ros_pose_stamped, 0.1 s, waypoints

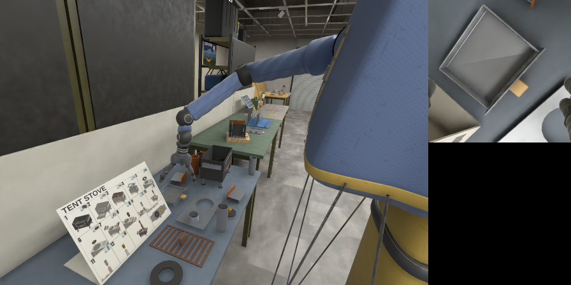R 782 -182 121, 16 2 -99, -74 -66 -13, 152, tips 0 -92 177, 15 90 178, -15 90 178. Base. Camera 182 664 721, 39 -85 -34, -90 -43 5
pose: {position: {x: 0.7821, y: -0.1817, z: 0.1208}, orientation: {x: -0.909, y: 0.410, z: -0.067, w: 0.042}}
gripper: {position: 0.1523}
thumb: {thumb_x: 0.0000, thumb_y: -0.0917, thumb_z: 0.1766}
index: {index_x: 0.0152, index_y: 0.0903, index_z: 0.1782}
middle: {middle_x: -0.0152, middle_y: 0.0902, middle_z: 0.1783}
base: {forward: 0.0000, left: 0.0000, turn_left: 0.000}

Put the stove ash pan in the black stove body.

pose: {position: {x: 0.7595, y: -0.1849, z: 0.1325}, orientation: {x: -0.805, y: 0.582, z: -0.080, w: 0.076}}
thumb: {thumb_x: 0.0000, thumb_y: -0.0916, thumb_z: 0.1764}
index: {index_x: 0.0152, index_y: 0.0894, index_z: 0.1783}
middle: {middle_x: -0.0152, middle_y: 0.0893, middle_z: 0.1784}
base: {forward: 0.0000, left: -0.0001, turn_left: 0.000}
